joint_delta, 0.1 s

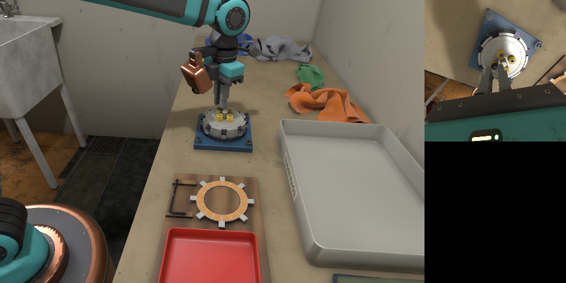R joints -2 4 101 0 75 166, 693 18 102, -1 0 -100, 26 -96 0, 13. Camera 421 -573 460, 31 73 -61, 93 -37 4

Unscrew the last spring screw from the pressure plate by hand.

R500501505500494499500
